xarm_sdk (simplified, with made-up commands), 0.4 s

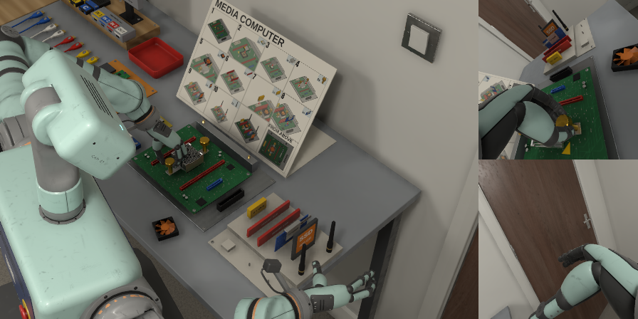R 440 -178 257, 72 60 -34, 67 -74 11, 81, tips 13 -10 103, 18 89 104, 3 90 105. L 350 386 63, -1 1 -100, -73 68 1, 16, tips 15 -24 104, 18 -53 105, 3 -52 105. Base. Camera -85 -733 1306, 34 61 -72, 88 -48 1
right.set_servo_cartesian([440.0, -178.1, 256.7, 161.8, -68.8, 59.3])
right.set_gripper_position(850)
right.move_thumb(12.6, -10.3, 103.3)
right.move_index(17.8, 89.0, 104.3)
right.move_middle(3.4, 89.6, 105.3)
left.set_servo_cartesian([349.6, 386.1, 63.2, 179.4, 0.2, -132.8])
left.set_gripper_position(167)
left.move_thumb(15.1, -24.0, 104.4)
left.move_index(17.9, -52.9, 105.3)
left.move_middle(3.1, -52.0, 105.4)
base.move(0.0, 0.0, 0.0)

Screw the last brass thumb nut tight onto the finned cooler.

right.set_servo_cartesian([439.7, -176.6, 256.9, 161.7, -68.8, 59.4])
left.set_servo_cartesian([348.7, 386.7, 62.3, 179.8, 0.0, -176.8])
left.set_gripper_position(11)
left.move_thumb(11.3, -35.3, 101.4)
left.move_index(17.5, -43.8, 102.6)
left.move_middle(3.8, -47.0, 103.1)
base.move(-0.1, 0.2, 0.0)
